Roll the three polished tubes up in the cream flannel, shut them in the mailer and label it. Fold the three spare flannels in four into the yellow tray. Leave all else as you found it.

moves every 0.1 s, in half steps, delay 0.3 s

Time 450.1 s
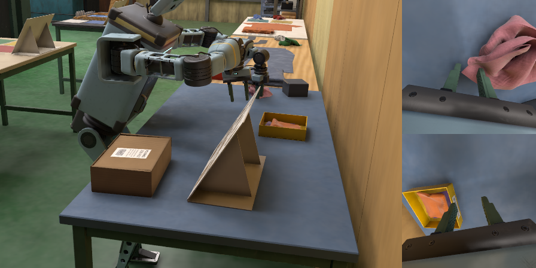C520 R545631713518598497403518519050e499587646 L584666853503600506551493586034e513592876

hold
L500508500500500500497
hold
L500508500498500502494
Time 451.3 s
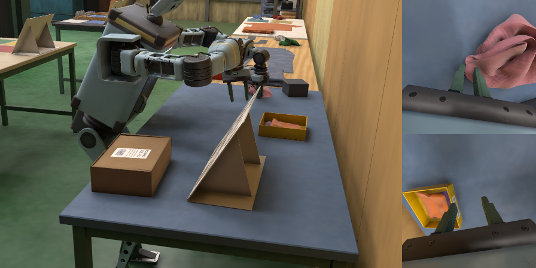C520 R544631713518598497403518519050e499587646 L584666853504600506551493586018e513591876

L498508500500500500496
hold
hold
hold
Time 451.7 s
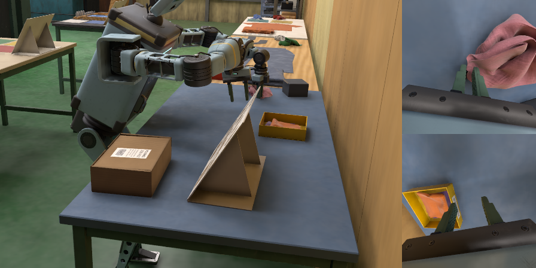C520 R544631713518598497403518519050e499587646 L584666853504600506551493586011e513591876

L498508500498500502495
L498508500498500502495
hold
hold
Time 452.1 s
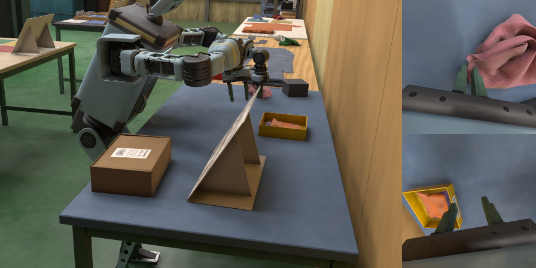C520 R544631713518598497403518519050e499587646 L584666853504600506551493586007e513591876

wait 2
L498506502
L498502502
L498498500
L498494500
L498486498
L497480494496500503500
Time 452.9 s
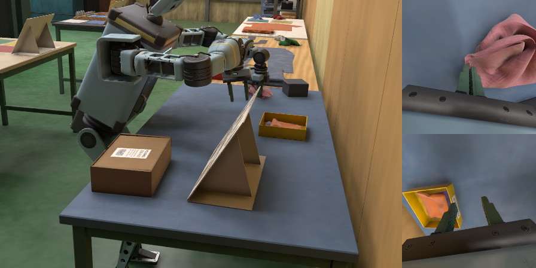C520 R545631713518598497403518519050e499587646 L584665853504600506551493586003e513591876

L495476493494500503500
L494474491494500503500
L494470489494500503500
L492470487494500503500
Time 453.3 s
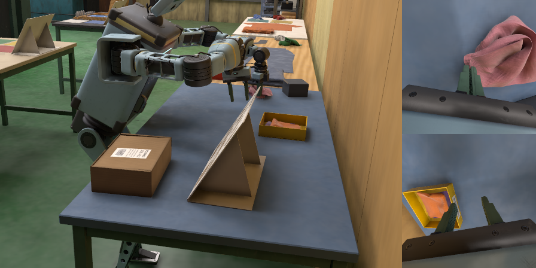C520 R545631713518598497403518519050e499587646 L584662853502600504551495586003e512590877

L494482491
hold
L500500500
hold
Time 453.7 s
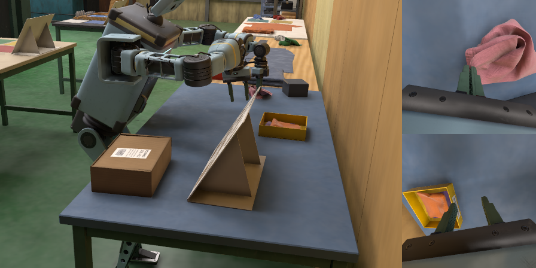C520 R545631713518598497403518519050e499587646 L582656850500600500551500586003e511589877

L500496500
L498478500500504500500
L496460499500510500500
L493452497500512500500e493478505
L493452497500510502500
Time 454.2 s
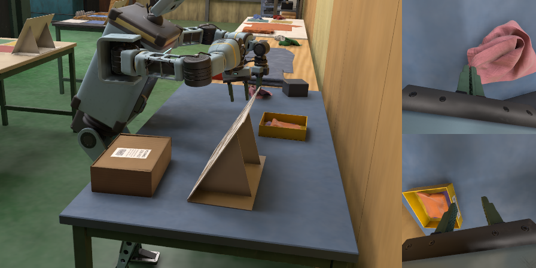C520 R545631713518598497403518519050e499587646 L582654850500600500552500585003e511588878

L493450495500510502500
L493452493500512500500
L493452493500512500500
L491454494500510500500
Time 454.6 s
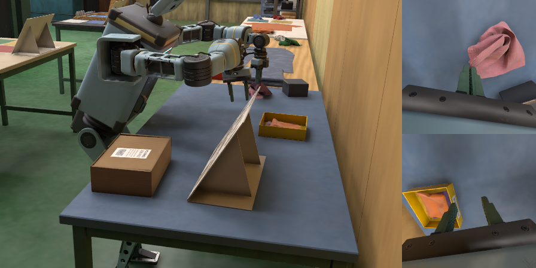C520 R545631713518598497403518519050e499587646 L580643849500600500559500580003e510584879

L492452491500510500500
L492454491500512500500
L492452489500512500500
L492452489502514498500e496480503
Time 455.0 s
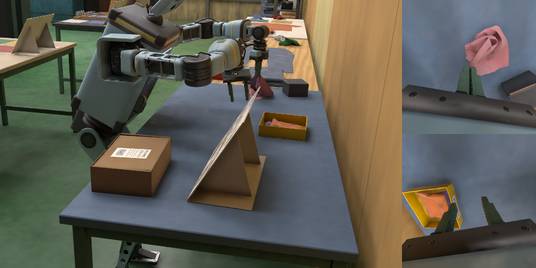C520 R545631713518598497403518519050e499587646 L579632848500600500566500575003e509581879

L492452487501516496500e496478499
L489452486500514498500
L489452484500514498500
R500498500 L490450481499516496500
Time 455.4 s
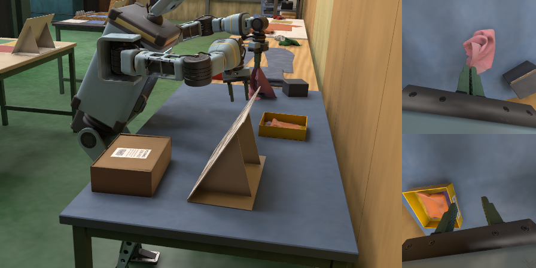C520 R545631713518598497403518519050e499587646 L577621845502600500574498568003e508577879

L490452479499516496500
L490450478502514498500
L489454476502514498500
L487456476500514498500
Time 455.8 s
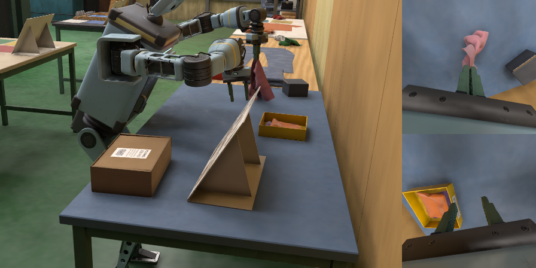C520 R545631713518598497403518519050e499587646 L575610841504600499581497559003e508574879

L487458476500514498500e502478491
L487460474499514496500
L487464472499514496500
L486468470502516498500
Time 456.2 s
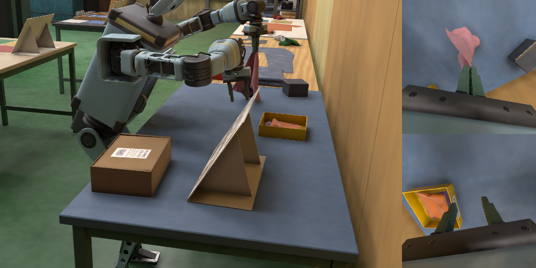C520 R545631713518598497403518519050e499587646 L572600835506600499587495549003e509570877

L486468468502518498500
L486470468502518498500
L485472466502520498500
L485474462501520496500
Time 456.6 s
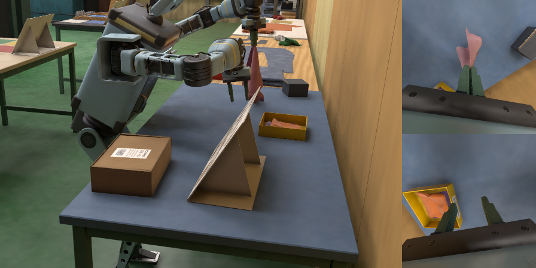C520 R545631713518598497403518519050e499587646 L569593829509600499592493538003e510567875

L482476459501520496500
L482474457502520498500e505476483
L483474454502520498500e508474478
L481476453502518498500
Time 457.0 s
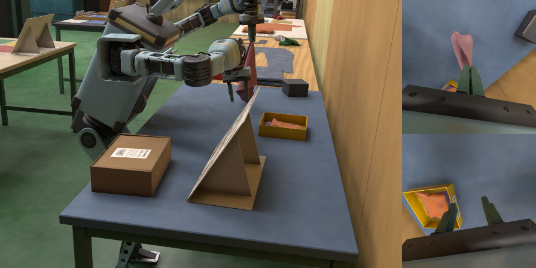C520 R545631713518598497403518519050e499587646 L566587820511599498597490524002e511564872

L480480449502518498500
L480480447502520498500
L479482445501520496500
L479482443501520496500
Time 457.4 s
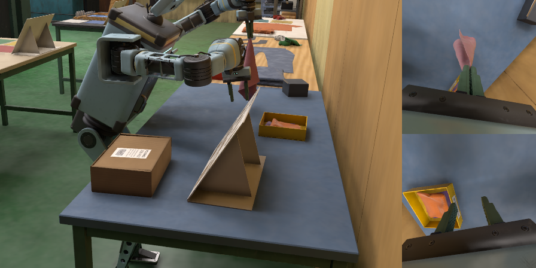C520 R545631713518598497403518519050e499587646 L562581809513599498599487509002e514559867

L479484441502520498500
L478486439502518498500e511476463
L476488437502518498500
L477488441502518498500
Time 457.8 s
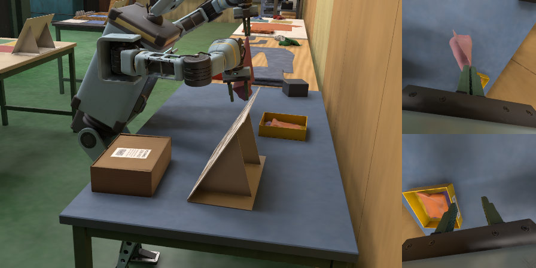C520 R545631713518598497403518519050e499587646 L557577797515599497599485494002e517556860

L487494464502512498500
L498500488
hold
L500500502
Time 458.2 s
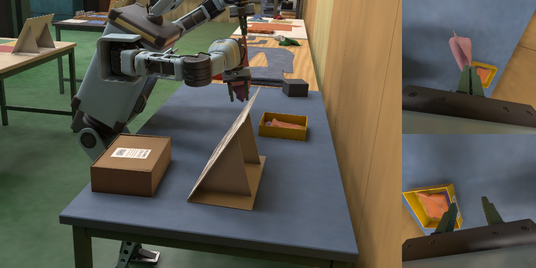C520 R544631713518598497403518519050e499587646 L553575785517599497597483482002e519552852

hold
hold
hold
hold
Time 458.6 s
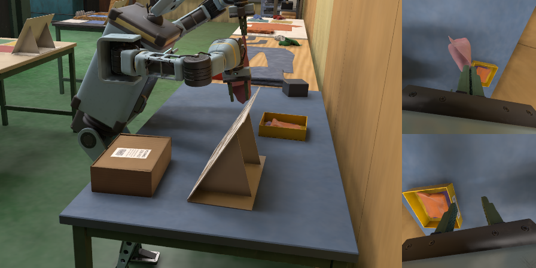C520 R545631713518598497403518519050e499587646 L553575785517599497597483482002e519552852

hold
hold
hold
hold
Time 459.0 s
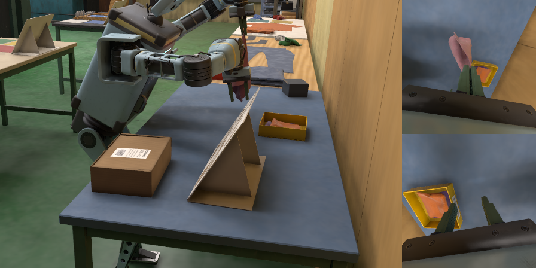C520 R545631713518598497403518519050e499587646 L553575785517599497597483482002e519552852

hold
hold
hold
hold
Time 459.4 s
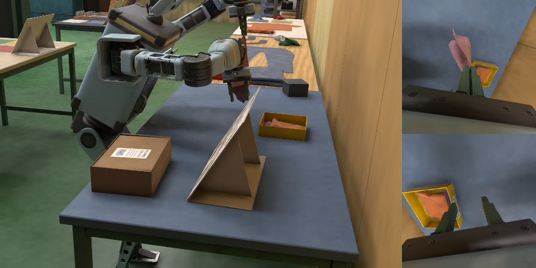C520 R545631713518598497403518519050e499587646 L553575785517599497597483482002e519552852

hold
hold
hold
hold
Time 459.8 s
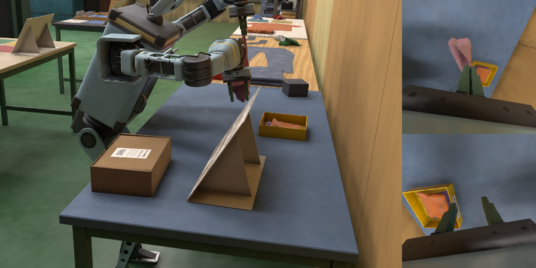C520 R545631713518598497403518519050e499587646 L553575785517599497597483482002e519552852

hold
hold
hold
hold
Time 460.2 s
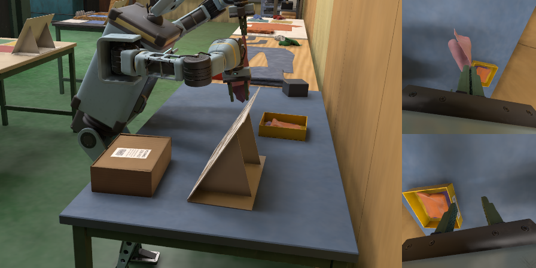C520 R545631713518598497403518519050e499587646 L553575785517599497597483482002e519552852

hold
hold
hold
hold
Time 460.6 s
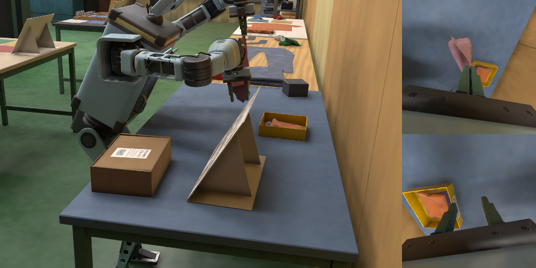C520 R545631713518598497403518519050e499587646 L553575785517599497597483482002e519552852

hold
hold
hold
hold
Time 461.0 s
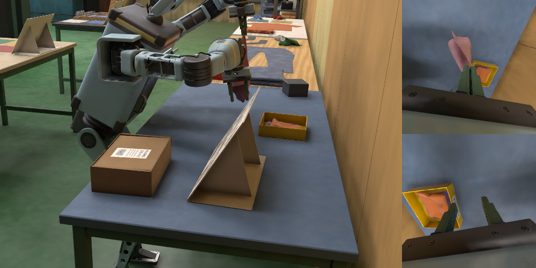C520 R545631713518598497403518519050e499587646 L553575785517599497597483482002e519552852

hold
hold
hold
hold
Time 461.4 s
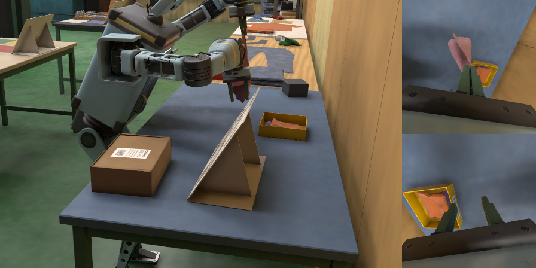C520 R545631713518598497403518519050e499587646 L553575785517599497597483482002e519552852

hold
hold
hold
hold
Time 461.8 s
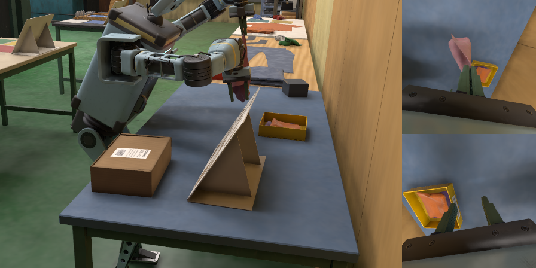C520 R545631713518598497403518519050e499587646 L553575785517599497597483482002e519552852

hold
hold
hold
hold
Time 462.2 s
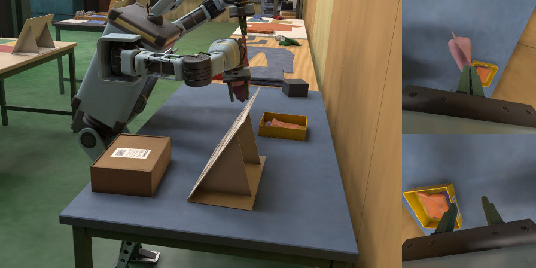C520 R545631713518598497403518519050e499587646 L553575785517599497597483482002e519552852

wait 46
R500502512510498500500
R500504522520498500500
R501504526524498499500
R501504526524498500500
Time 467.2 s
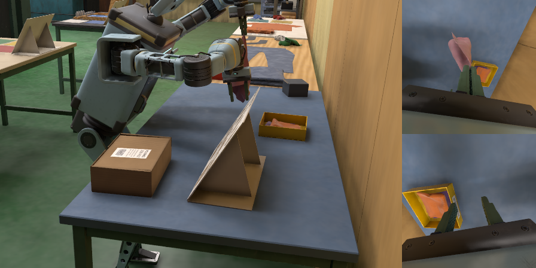C520 R545631713518598498403518519050e499588646 L553575785517599497597483482002e519552852

R501502526524498500500
R501502526524498499500
R501502526524498499500
R501504524524498499500
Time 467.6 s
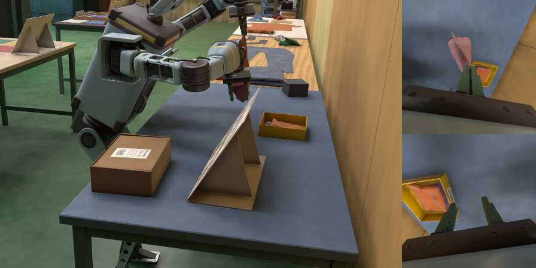C520 R545632719518597516403514520050e497593643 L553575785517599497597483482002e519552852

R500502524524498500500
R499502527524498499500
R501502526524498499500e488520490
R501502526524498499500
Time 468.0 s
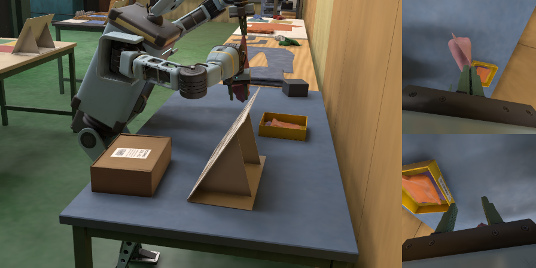C520 R545633724518592534403511521050e495598641 L553575785517599497597483482002e519552852

R501500524524498498500
R499500525524498500500
R501500524524498499500
R500500524524498500500
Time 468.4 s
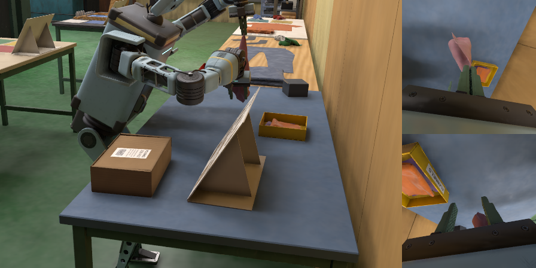C520 R545633730517584551403507521050e492604640 L553575785517599497597483482002e519552852

R501502524524498499500
R501500524524498498500
R501500524524498498500
R501500524524496499500
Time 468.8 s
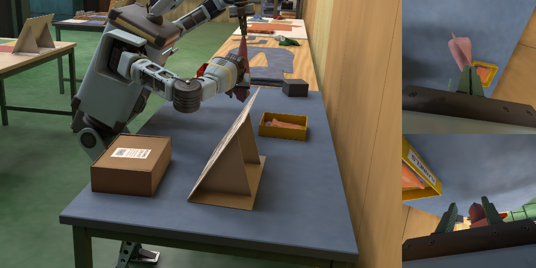C520 R545633736517573566402504521050e490610639 L553575785517599497597483482002e519552852

R501498524524496499500
R500498522522498500500
R501500514514500499500
hold
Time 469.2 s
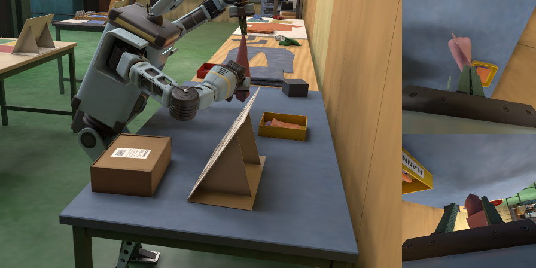C520 R545633741516560578402501519050e488618640 L553575785517599497597483482002e519552852

hold
hold
R498498500504500499500 L500500498500510500500
R496496503506500499497 L501500494500522500500
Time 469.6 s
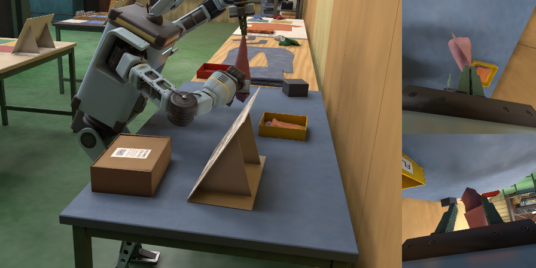C520 R545633743516553583402500519050e487620641 L553575785517599497597483482002e519552852

R496496503508500499500 L500500492500524500500
R496496503508500499500 L499500492500524500500
R496498503508500499500 L499500494500524500500
R498498502506500499500 L501500494500524500500
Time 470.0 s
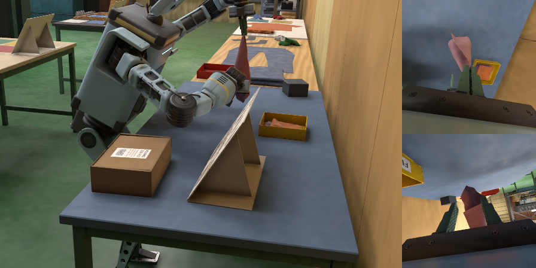C520 R545632744517549585402500519047e486622640 L553575784516598495594483470002e520552852

R498498502506500499500 L501500494500524500500
R498496502508500499500 L500500492500524500500e500498498
R496496503508500499500 L500500492500524500500
R496496503508500499497 L499498494500524500500
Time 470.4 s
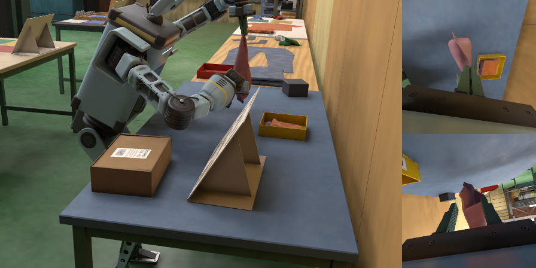C520 R544632744517545588402500519047e484624640 L553575782515598492586483453002e521554852

R497496505508500499500 L499500494500524500500
R499496504508500499500 L501500494500524500500
R498496502506498499500 L501500494500524500500
R498496502506500499496 L499500494500522500500
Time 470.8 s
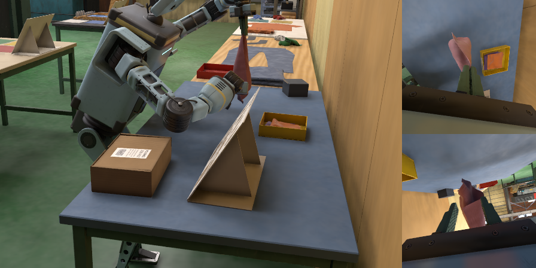C520 R544631745518539590402500519047e483626640 L553575781514598489576483437002e521554851

R496496503508500499500 L499500494500524500500
R496498503508500499500e493506497 L499500492500524500500
R498498502508500499500 L499500492500524500500
R498496502508500499500 L501500494500524500500e501498496
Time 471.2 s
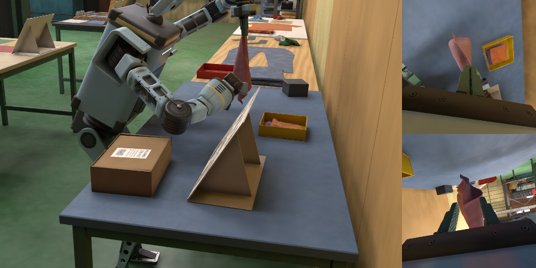C520 R543630746518534592402500519043e481628640 L553575780512598487563483425002e522556850

R496496503508500499497 L501500494500524502500e496490499
R496496503506500499500 L499500494500524500500e494486499
R496498503506500499500 L499500494500524500500
R496498503508500500500 L499498492500522500500
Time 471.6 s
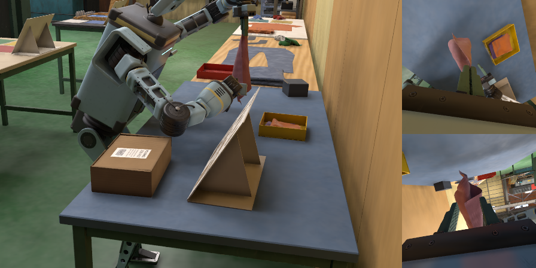C520 R543629746518528594402500519040e480630640 L553575778508599485548483414002e523555849

R500500498500500500500 L499500496500500500500
hold
hold
hold
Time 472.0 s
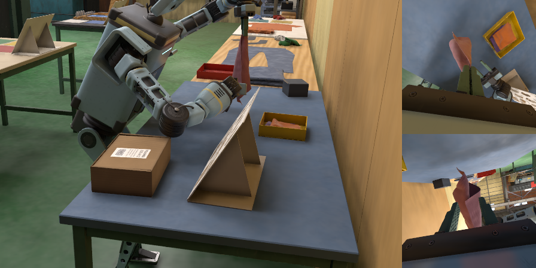C520 R543628746519527595402501519040e480631640 L553575777507599484538483409002e523555849

hold
hold
Re501494496
hold
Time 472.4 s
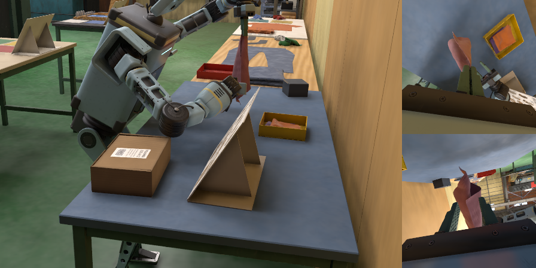C520 R543628746519527595402501519040e480631640 L552575778507598484540483410002e523555849

Re502484491
hold
hold
hold
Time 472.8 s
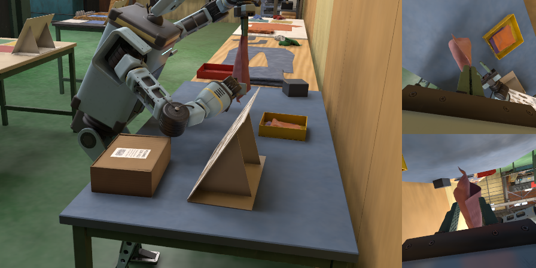C520 R543628746519527595402501519040e480629639 L553575777507599484540483410002e523555849

hold
hold
hold
hold
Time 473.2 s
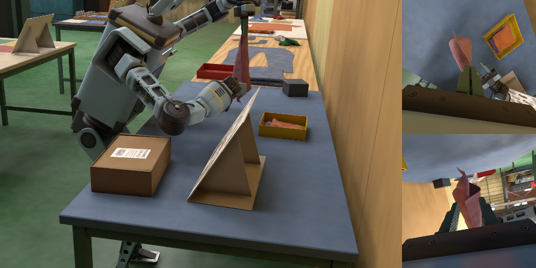C520 R543628746519527595402501519040e480628639 L553575777507599484540483410002e523555849

hold
hold
hold
hold
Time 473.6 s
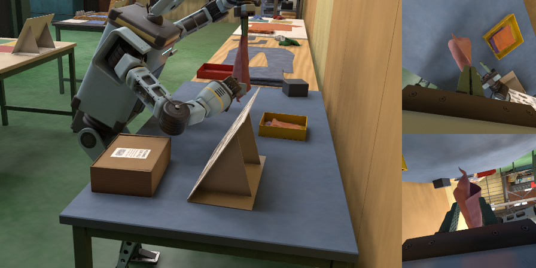C520 R543628746519527595402501519040e480628639 L553575777507599484540483410002e523555849

hold
hold
hold
hold
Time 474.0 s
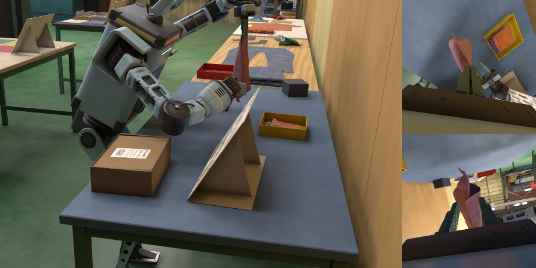C520 R543628746519527595402501519040e480628639 L553575777507599484540483410002e523555849

hold
hold
hold
hold
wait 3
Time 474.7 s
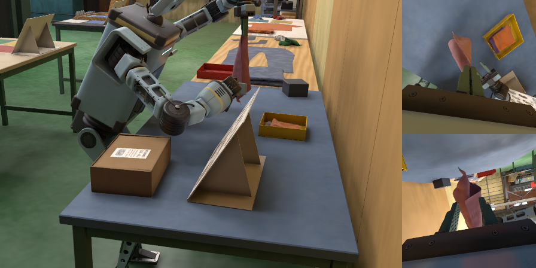C520 R543628746519527595402501519040e480628639 L553575777507599484540483410002e523555849

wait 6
Re505486493
Re509462484
Re512448479
Re513446481
R500502498e512450486
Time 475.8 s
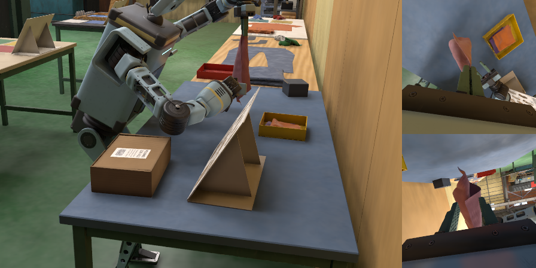C520 R543628746518527595402501519040e481624637 L553575777507599484540483410002e523555849

Re510452488
Re511454492
Re511456494
Re509458496
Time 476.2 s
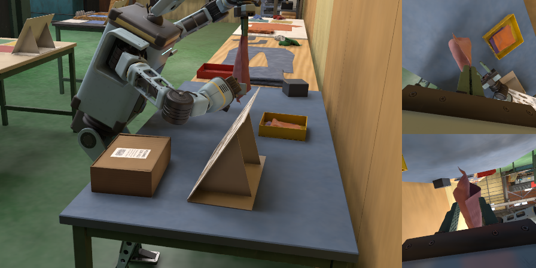C520 R543628746519527595402501519040e484613634 L553575777507599484540483410002e523555849

Re510462498
Re508466499
R500502500
hold
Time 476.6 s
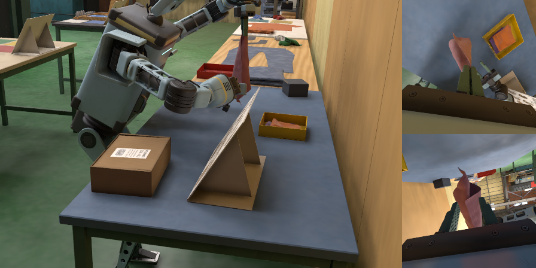C520 R543628746519527595402501519040e486604633 L553575777507599484540483410002e523555849

R498502500500500502500
hold
hold
R501496504500500500495 L502496502500506500500
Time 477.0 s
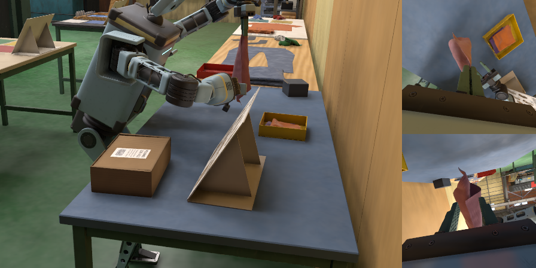C520 R543628746519527595402501519040e486602633 L553575777507599484540483410002e523555849

R501492508 L505492503500514500500
R502490510 L505490503500516500500
R502490510e505504505 L503492504500516500500
R502490510 L503492504500516500500
